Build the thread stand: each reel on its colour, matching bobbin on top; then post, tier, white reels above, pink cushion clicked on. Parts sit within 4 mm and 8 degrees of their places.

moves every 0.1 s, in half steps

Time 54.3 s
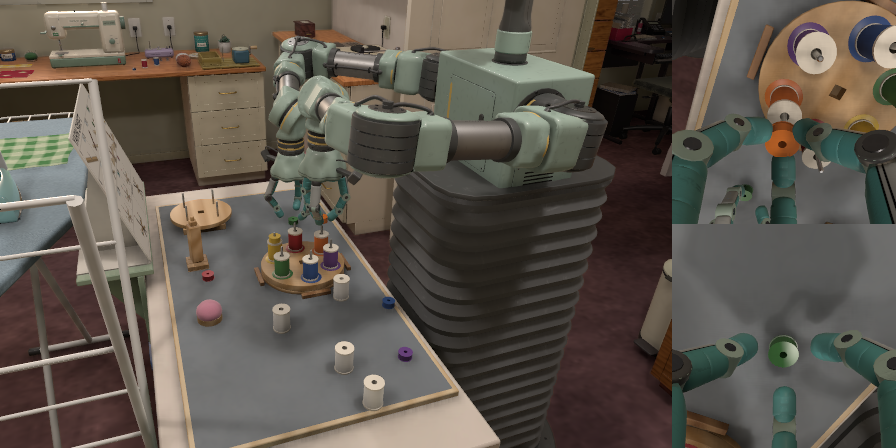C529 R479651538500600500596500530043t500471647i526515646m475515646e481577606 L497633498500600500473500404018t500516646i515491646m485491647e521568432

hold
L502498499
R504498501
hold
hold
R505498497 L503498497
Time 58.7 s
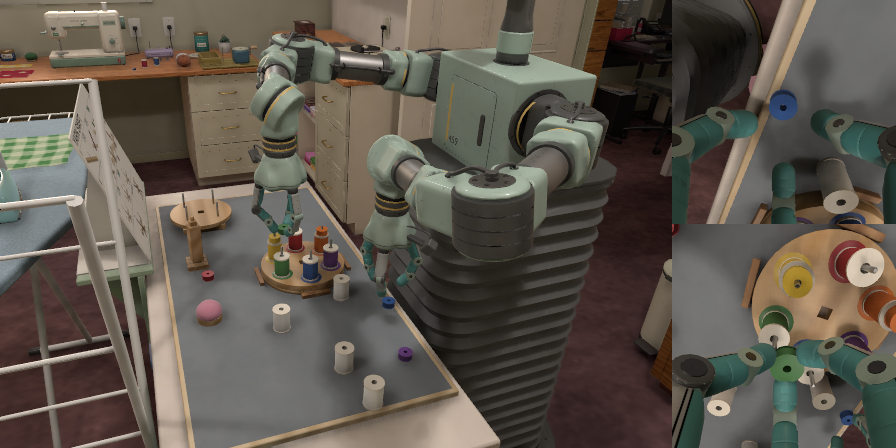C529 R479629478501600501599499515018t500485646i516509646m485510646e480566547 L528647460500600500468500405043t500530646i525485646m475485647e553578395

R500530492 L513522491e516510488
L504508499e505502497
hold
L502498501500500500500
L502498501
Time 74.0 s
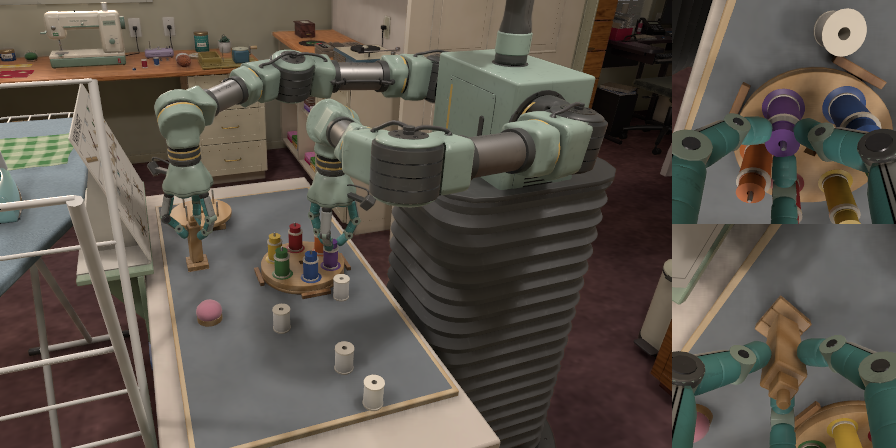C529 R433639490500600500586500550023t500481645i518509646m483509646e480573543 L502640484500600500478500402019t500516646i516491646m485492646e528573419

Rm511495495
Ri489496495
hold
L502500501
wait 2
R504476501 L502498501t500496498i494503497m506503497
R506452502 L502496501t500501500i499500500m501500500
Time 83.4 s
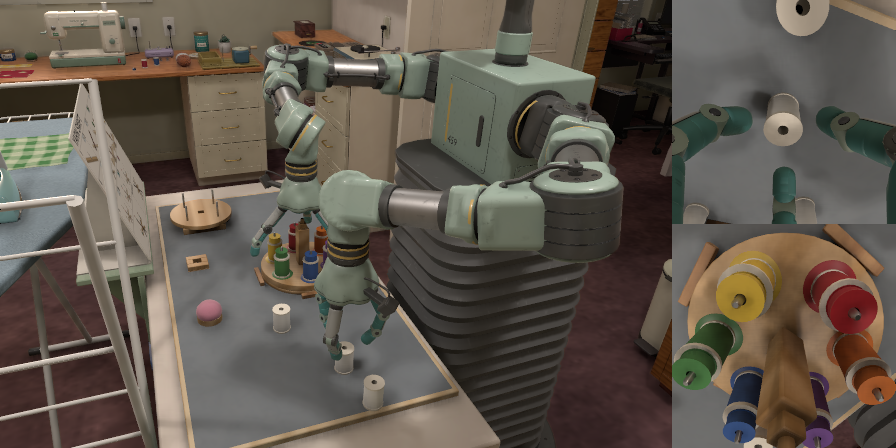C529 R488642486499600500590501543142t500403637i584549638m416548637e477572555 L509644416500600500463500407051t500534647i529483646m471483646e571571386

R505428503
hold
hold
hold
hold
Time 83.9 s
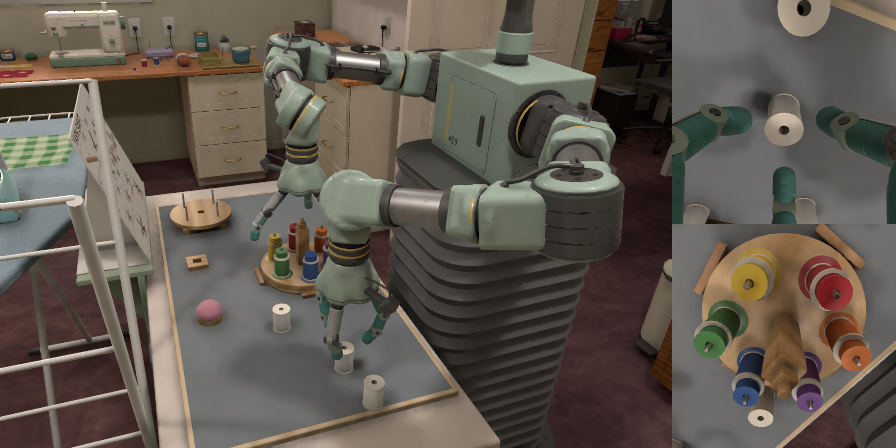C529 R488635486500600500590500543142t500403637i584549638m416548637e478566556 L509644416500600500463500407051t500534647i529483646m471483646e571571386

hold
R501474504500502500500t500506504i494496504m504498503
R496450507500506500500
R478430521500512500500i495497504
R457428538500518500500t500503502m503498503
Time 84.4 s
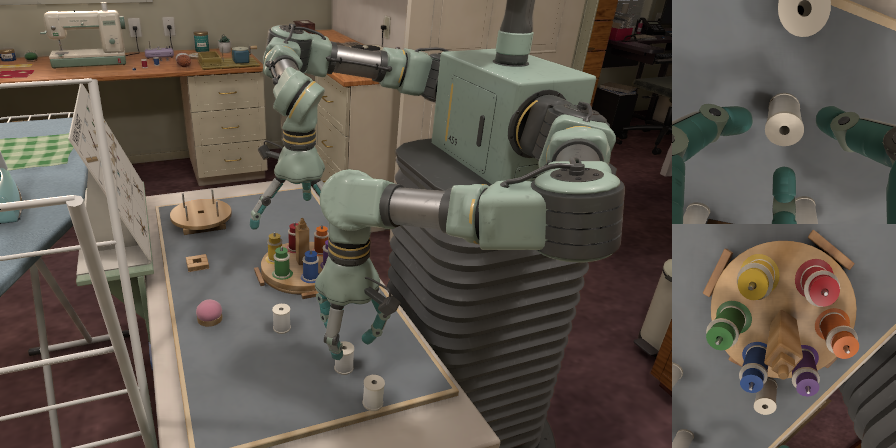C529 R486627488500600500592500540142t500408641i579545641m420546640e478562557 L509644416500600500463500407051t500534647i529483646m471483646e571571386

R433448561500522500500t500501500i498499501m501499501
R412472576498524499500t500504502i493496503m506496503
R401494588500524500500t500499500i498499501m501499501
R396504589500524500500t500502501i494497503m505497503
R398508589500524500500t500499500i503502499m499501500
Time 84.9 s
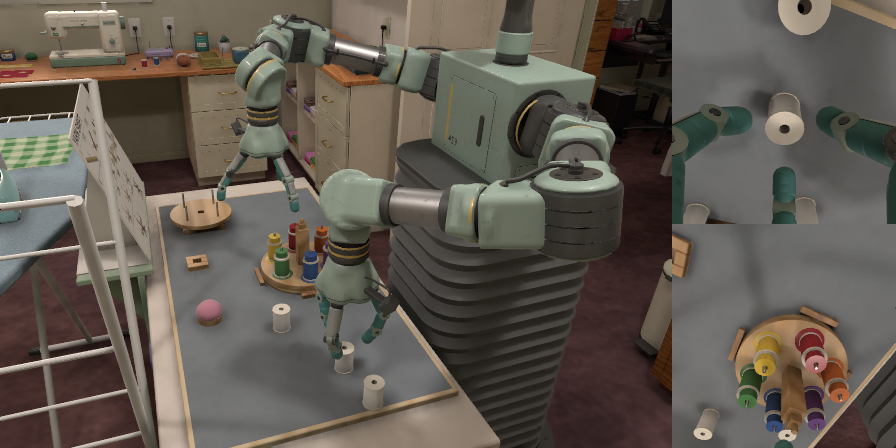C529 R469623502500600500597500525142t500410642i575543644m423544642e477559572 L509644416500600500463500407051t500534647i529483646m471483646e571571386

R398508589500524500500
R398510589500524500500
R398510589500524500500
R398510589499524502500i501501499
R398510589501524502500
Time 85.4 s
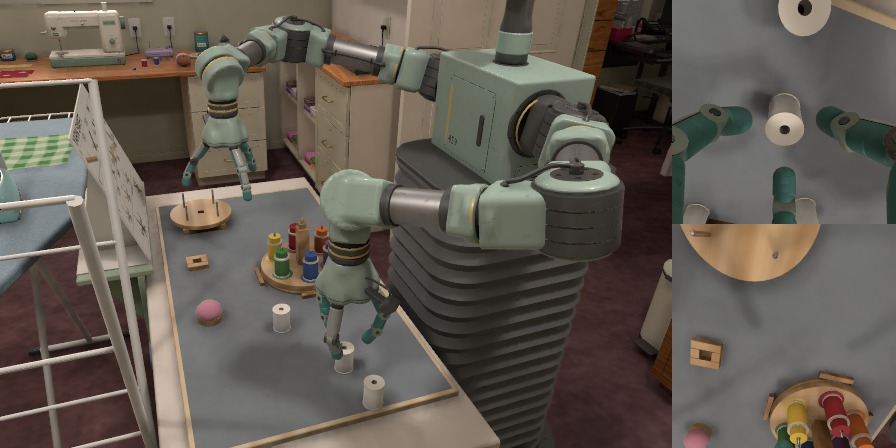C529 R444626522500600499600500506142t500410642i577545642m423545642e478562584 L509644416500600500463500407051t500534647i529483646m471483646e571571385

R399512587501524502500
R402520584500524500500
R419534572500522500500
R440550555499518502500
R467554533501512502500
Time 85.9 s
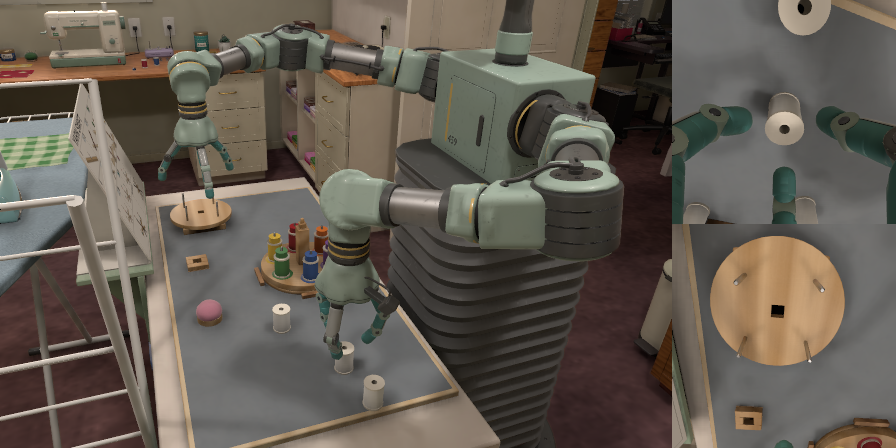C529 R426633537501600500599499490142t500410642i578545642m423545642e477566587 L509644416500600500463500407051t500534647i529483646m471483646e571571385

R483548516
R496530507
hold
hold
R502498501
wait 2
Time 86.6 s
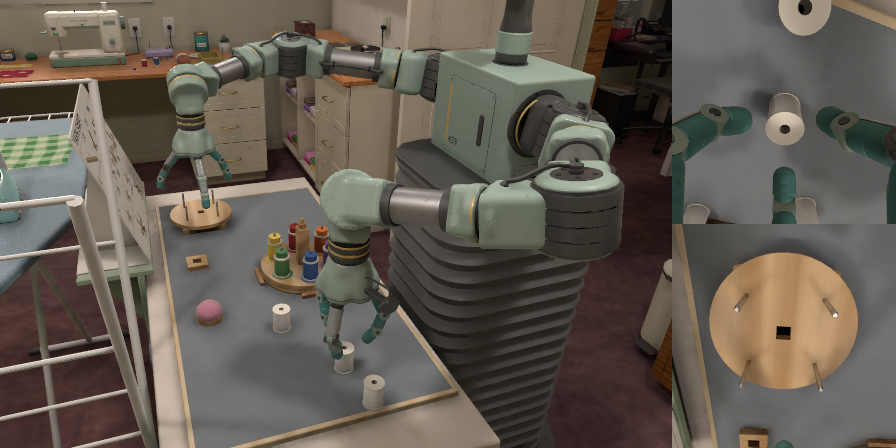C529 R425638538500600500599500488142t500410642i578545642m423545642e476571587 L509644416500600500463500407051t500534647i529483646m471483646e571571385

R502508501
R504522501
R503540503
R501554502
R501558502
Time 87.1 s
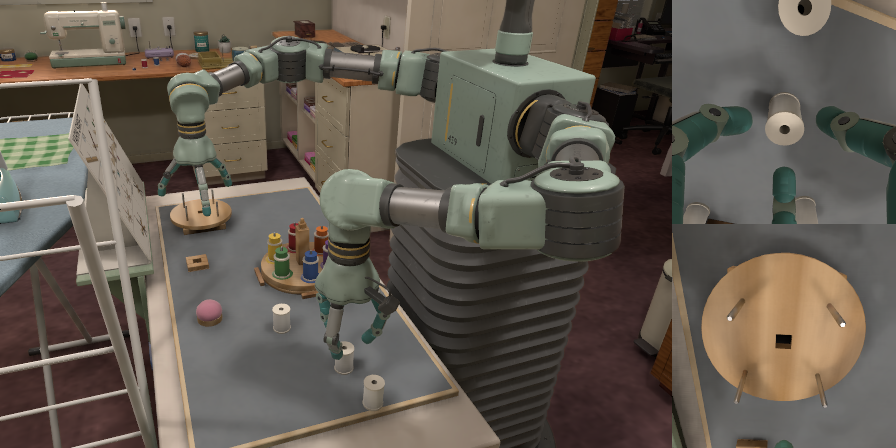C529 R424644538500600500599500488142t500410642i578545642m423545642e476574586 L509644416500600500463500407051t500534647i529483646m471483646e571571385

R502554501
R504538501
R504524501
R504510501
hold
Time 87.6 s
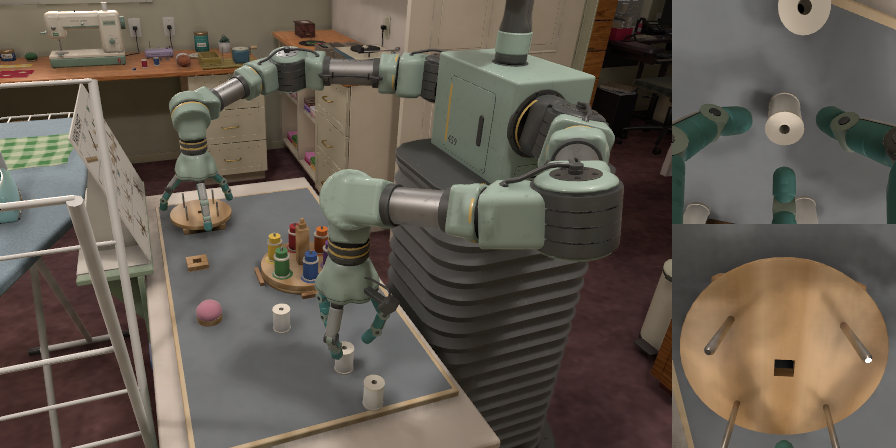C529 R424653538500600500599500488142t500410642i578545642m423545642e476579586 L509644416500600500463500407051t500534647i529483646m471483646e571571386

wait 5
R504498501
hold
hold
hold
Rt500506504i496497503m504498503
R502498501
Ri496497503m504498503
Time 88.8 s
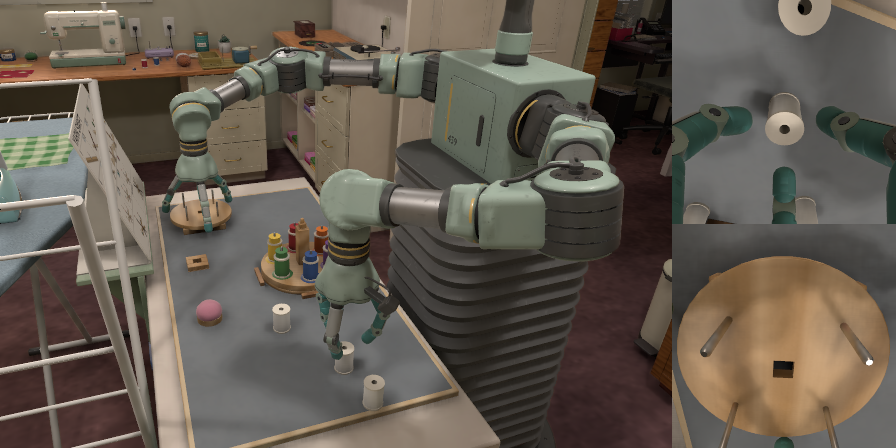C529 R425653538500600500599500488142t500415645i575543644m425543644e476579586 L509644416500600500463500407051t500534647i529483646m471483646e571571385

Rt500504502i496498503m505497503
Ri496498502m505497502
Rt500503500i495497501m505497501
Rt500503500i495497501m504497500
Rt500503500i495497500m504498500
Rt500504500i496498500m500499500
Rt500505500i500501500m500501500
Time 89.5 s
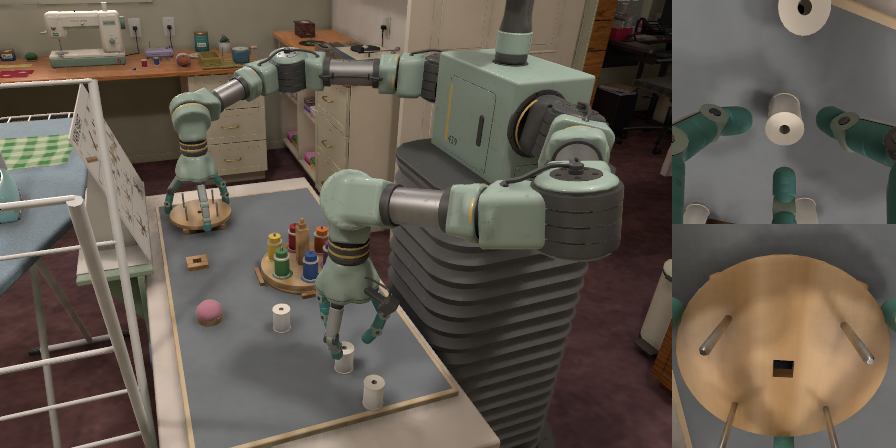C529 R425653538500600500599500488140t500421646i567539646m432539646e476579586 L509644416500600500463500407051t500534647i529483646m471483646e571571385

Rt500501501i497499501m504498501
Rt500504502i491494503m512494503
Rt500508503i484490504m517490504
Rt500511503i484491504m516491504
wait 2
R506476500
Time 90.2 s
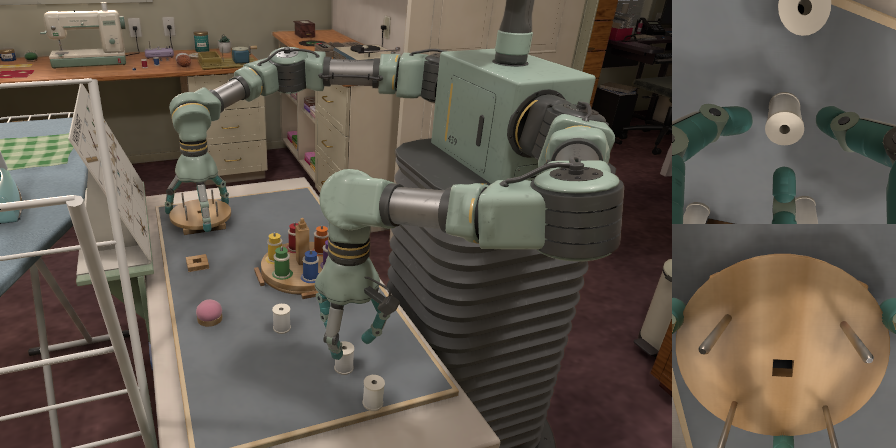C529 R425653538500600500599500488137t500422647i566538647m434538647e476579586 L509644416500600500463500407051t500534647i529483646m471483646e571571385

R514454493
R533432476
R557424457
R578430440
R591440428
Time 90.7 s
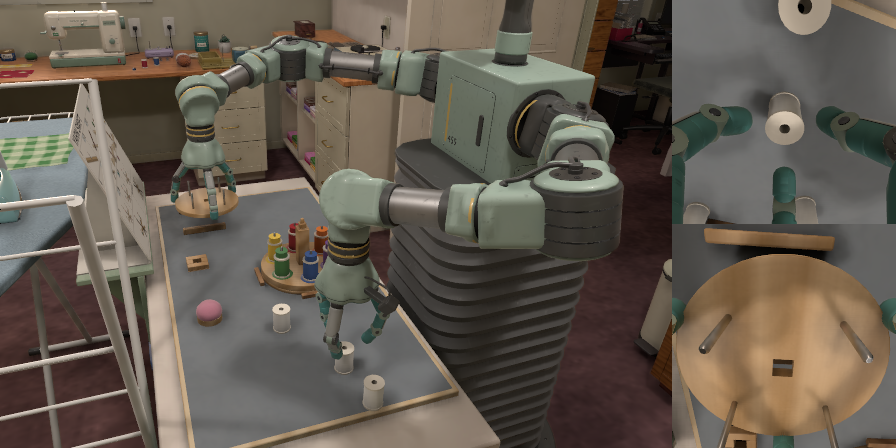C529 R432642532499600500599501488137t500422647i566538647m434538647e476572587 L509644416500600500463500407051t500534647i529483646m471483646e571571385

R596450424
R599454422
R599454422
R601454423
R599454422
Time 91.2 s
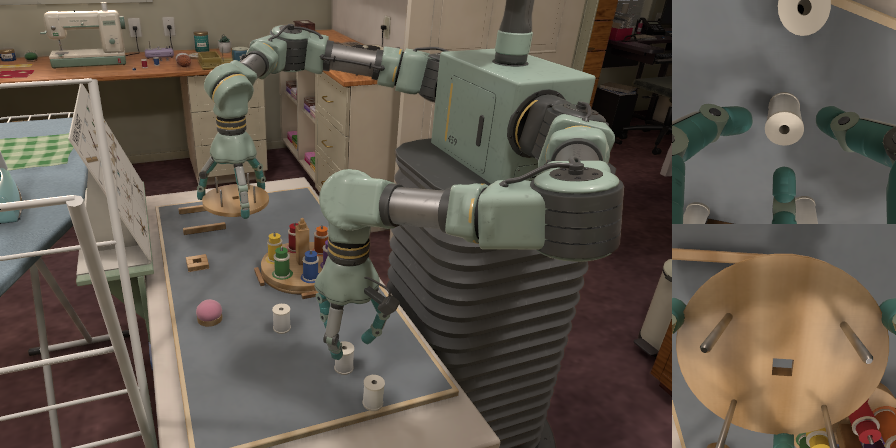C529 R452632515499600500599501488137t500422647i566538647m434538647e477566582 L509644416500600500463500407051t500534647i529483646m471483646e571571386

R601454423
R599454422
R599454422
R599454422
R598460424
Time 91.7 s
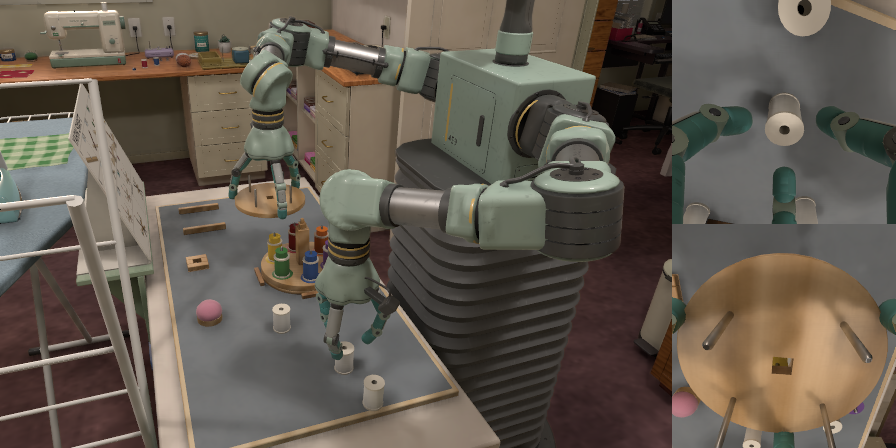C529 R471624500499600500599501488137t500422647i566538647m434538647e477560569 L509644416500600500463500407051t500534647i529483646m471483646e571571386

R590478430
R578500440
R554522460
R530530479
R512524495
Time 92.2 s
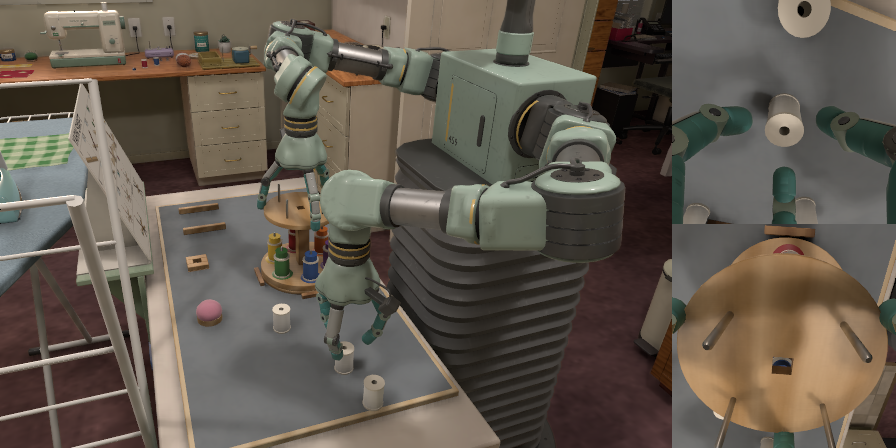C529 R488623486499600500599501488137t500422647i566538647m434538647e478560556 L509644416500600500463500407051t500534647i529483646m471483646e571571386

hold
hold
hold
hold
R501498502498496499500 L501524502t500491500i493504501m507504501
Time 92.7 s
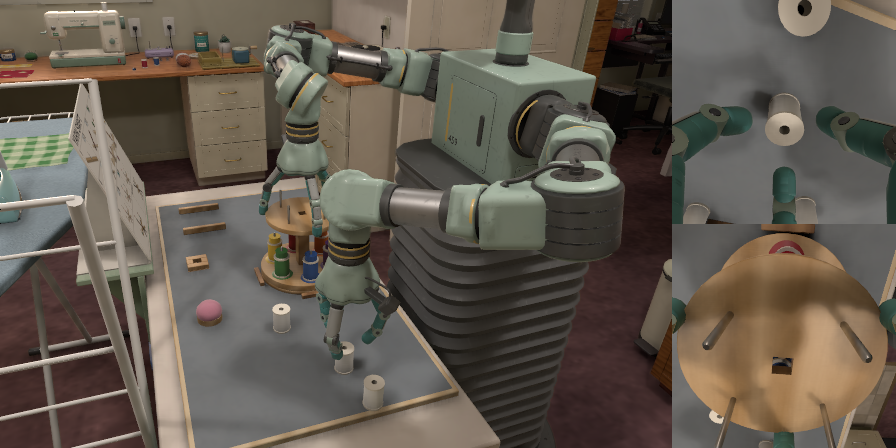C529 R488625486500600500599500488137t500422647i566538647m435538647e478562556 L509644416500600500463500407051t500534647i529483646m471483646e571571386

R499500504498492499500 L499546502t500488500i490506501m510505501
R499502504 L499554502t500487500i490506500m510506500
R501506504 L501538502t500494499i492505499m508505499
R501506502i486491503m514492503 Lt500495498i494503497m506504497
R503506503 L503500503t500493497i491505496m509505496
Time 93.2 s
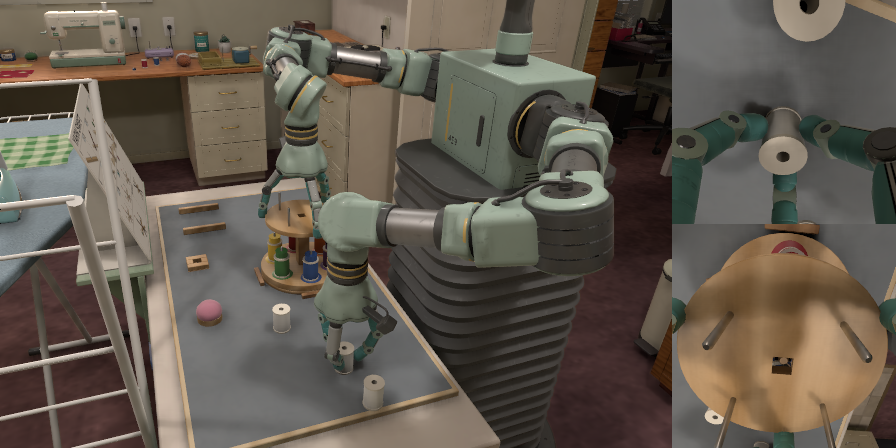C529 R488626486500600499600500491137t500422647i566538647m435538647e478563556 L508652416500600500463500407027t500521646i519490646m481490647e570576386

Lt500490496i488506494m513506494
hold
R501498502 Li488506495
hold
hold
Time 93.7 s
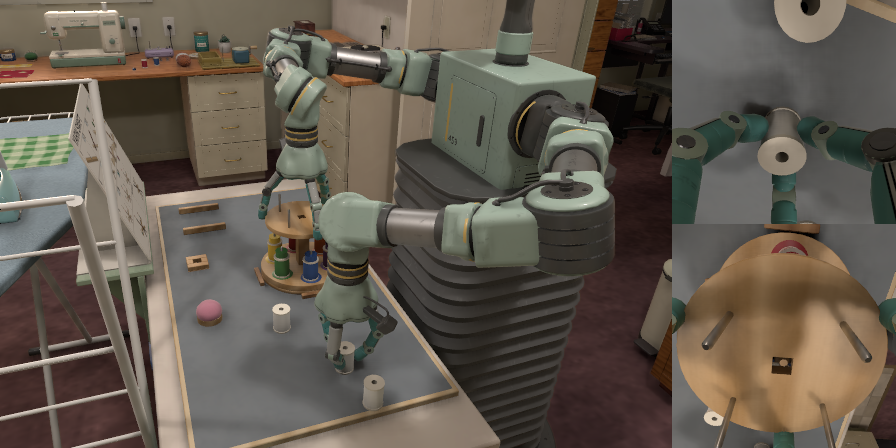C529 R488627486500600499600500491137t500422647i566537647m435538647e478563556 L509652416500600500463500407025t500519646i518490646m482489646e570576386

Lm512507495
hold
R501498504
hold
Rm513491503
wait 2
R503496503
R504496501
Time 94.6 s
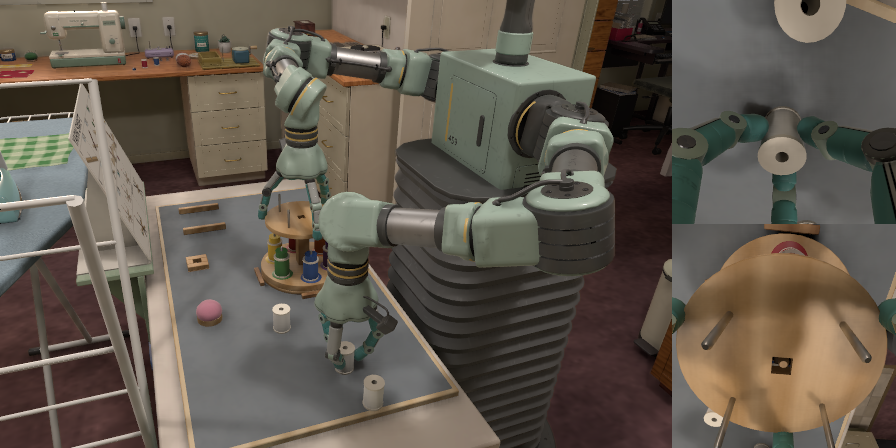C529 R488627486500600499600500491137t500422647i566537647m434537647e478563557 L509652416500600500463500407025t500519646i518490646m482490646e570576386

R504498501
R504502501
R503506503
R501508502
R501510504
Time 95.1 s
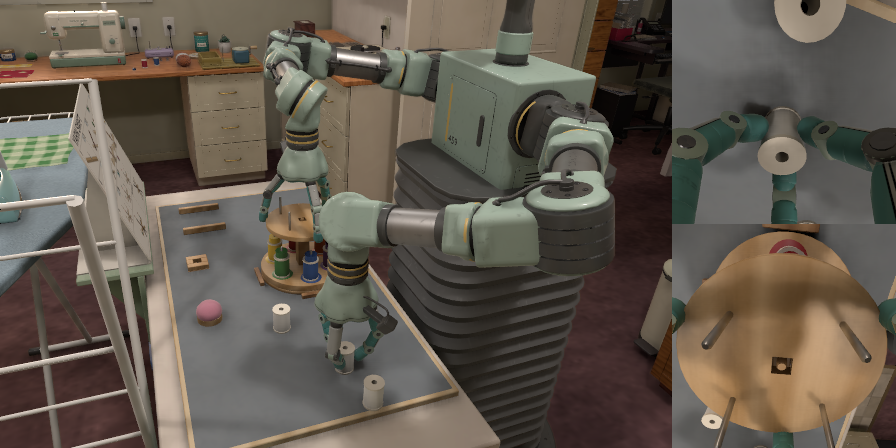C529 R489629486500600499600500491137t500422647i566537647m434537647e478564556 L509652416500600500463500407025t500519646i518490646m482490646e570576386

R501510504
R501508502
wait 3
Rt500508502i490493503m510494503
Rt500503501i497498501m503498501
Rt500499500i501500500m499500500
R503494505t500498500i502501500m498501500
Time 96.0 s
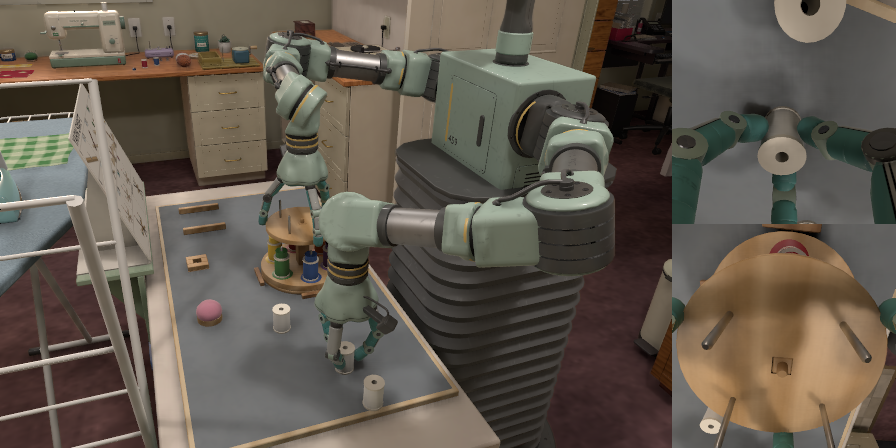C529 R488631486500600499600500491139t500421647i567538647m433538647e478565556 L509652416500600500463500407025t500519646i518490646m482490646e570576386

R503490505t500497500i503502500m497502500
R501482504t500496499i503502500m497502500
R501466502t500493497i508505497m492505497
R501450502t500494497
R501438502i505503497
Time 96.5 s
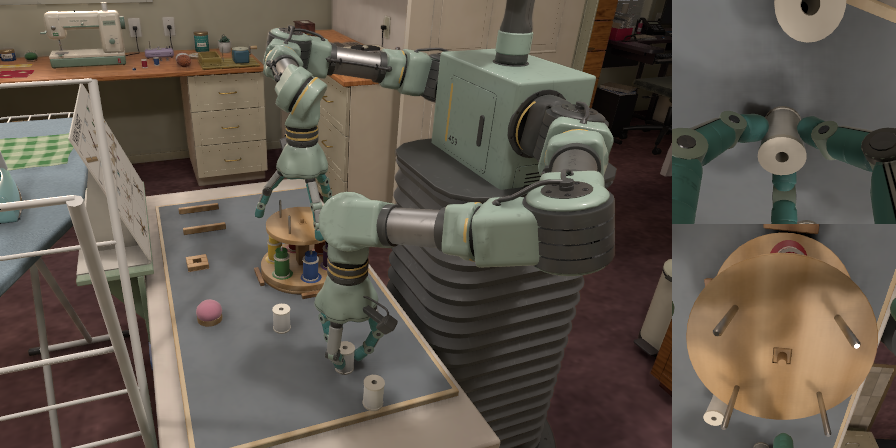C529 R488627486500600499600500492142t500414645i573542646m427541645e478562556 L509652416500600500463500407025t500519646i518490646m482490646e570576386

R501438502
R501450502
R501466502m500501499
R503482503
hold
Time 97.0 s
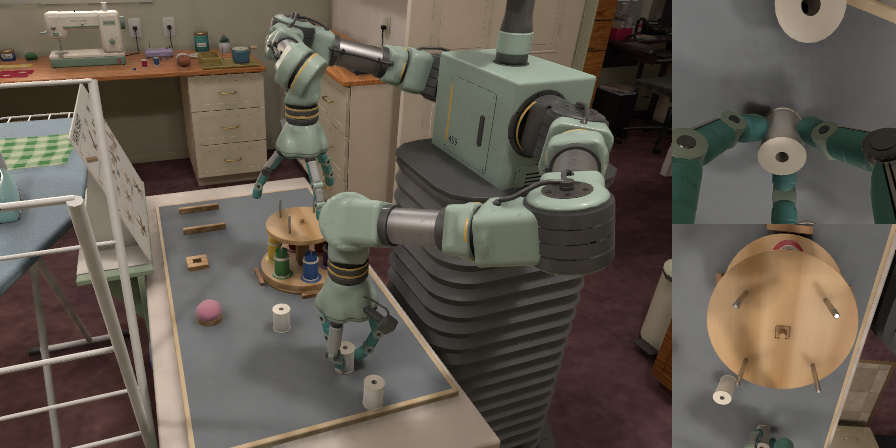C529 R488617486500600499600500491142t500411644i576543643m424544643e479556557 L509652416500600500463500407025t500519646i518490646m482490646e570576386

hold
hold
R497496512t500507503i496498502m503498502 L500478506
R494494521t500514503i490495503m509494503 L496460515
R487500542i490495503 L486438538500502500500
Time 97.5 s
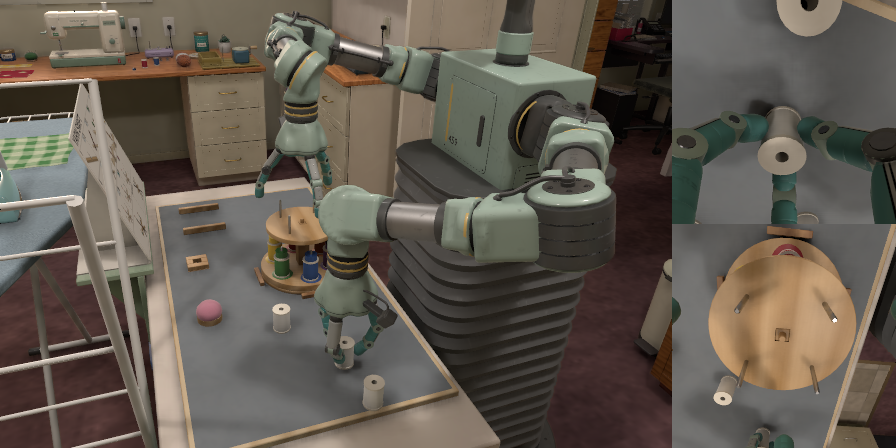C529 R488616488500600499600500492142t500421646i570540645m429541645e479556558 L508648417500600500463500407025t500519646i518490646m482490646e570574386

R483508560i492496502m507496502 L476430560500504500500
R477516575t500501500i489494501m510494501 L467428580t500493497i487506494m513506494
R475520582i489493500m512493501 L462430591500504500500
R474522584t500504500i490494500m511494500 L460432597500506500500
R475522582t500509500i490494500m510494500 L462434600
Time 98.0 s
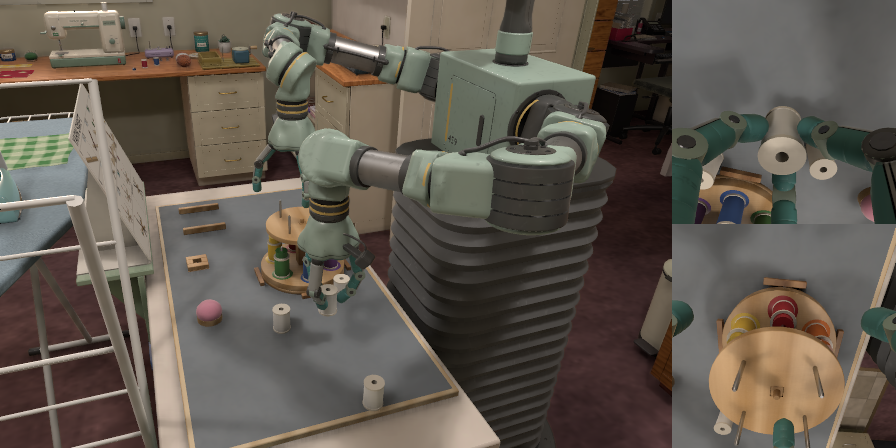C529 R482620503500600499600500491118t500427647i556532647m444532647e478558572 L501634434500600500459500409025t500519646i518490646m482490646e559567392

R475524582t500510500i489494500m510494500 L462436598500506500500
R474524584t500509500i490494500m511494500 L462436600500506500500
R474524584t500508500i490494500m511494500 L460436597
R475522582t500508500i490494500m510494500 L460436599500506500500
R476526578t500509500i490494500m510494500 L460436599
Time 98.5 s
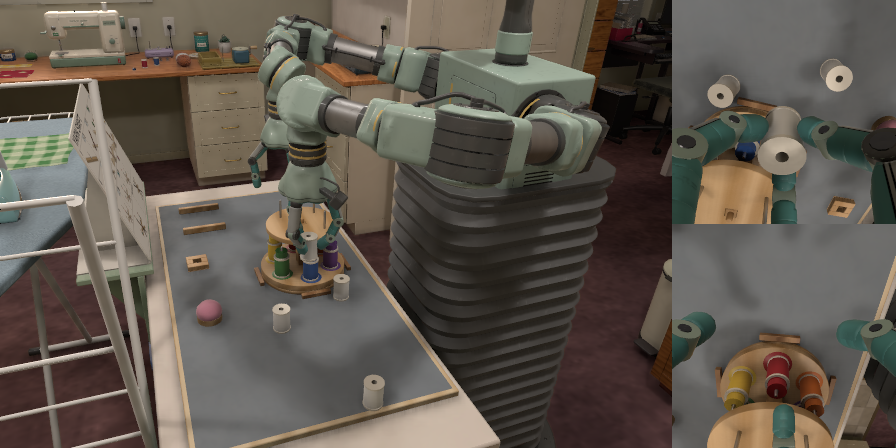C529 R476626521500600499600500491085t500442647i541523647m459523647e478562590 L492621454500600500456500410025t500519646i518490646m482490646e544559404

R477530573t500510500i490494500m510494500 L460438597500506500500
R480534561t500510500i490494500m511494500 L463440596
R486534546t500509500i495498500m504498500 L464448590502504501500
R493530527t500511500i496498500m505498500 L473464572
R498524514502500501500t500512500i498499500 L481484549
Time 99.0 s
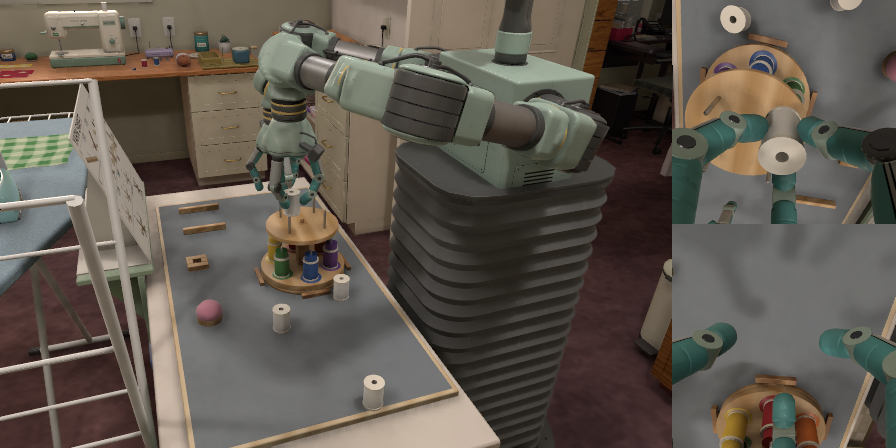C529 R472633532500600499600500492060t500457647i531518647m469518647e481566601 L484611473501600500453500412025t500519646i518490646m482490646e532552420

R501514504t500505500m501499500 L492496525
Rt500503499i494496499m506496499 L497500510
Rt500504500i499500500m500499500 L502500501499502502500
Rt500504499i497498499m503498499
Rt500508499i493496498m507496498 L504498499
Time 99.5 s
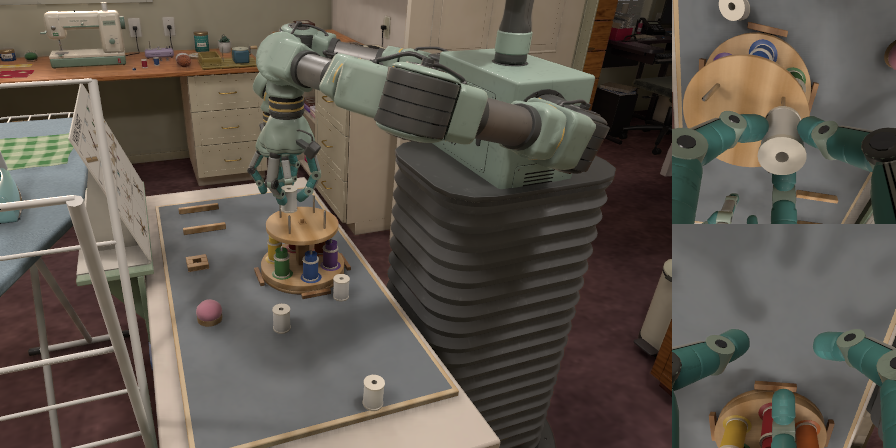C529 R472635532500600500600500491049t500465646i527516646m473515646e480567601 L483611475500600500453500412025t500519646i518490646m482490646e530552423

Rt500502500i502501500m498501500 L504498501500500500500
Rm497502501
hold
R503498497
R503496495
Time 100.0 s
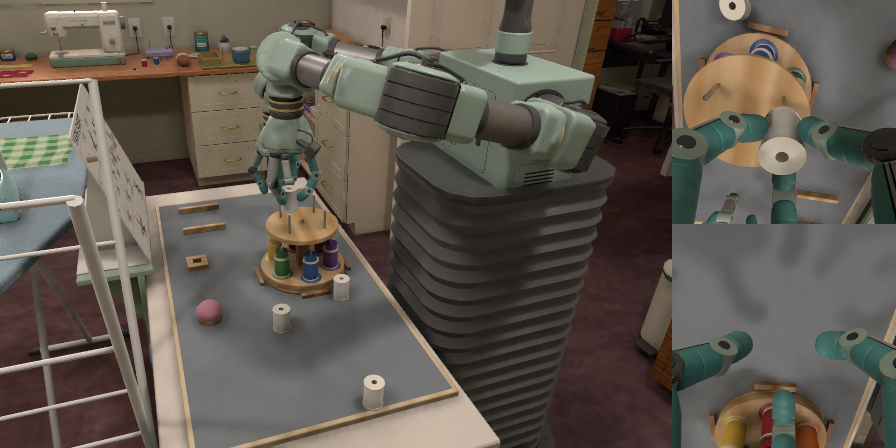C529 R472635532500600500600500491050t500467646i529517646m471516647e480567601 L483611476500600500453500412025t500519646i518490646m482490646e530552423

hold
hold
hold
L502502499
L502508499
L501514498
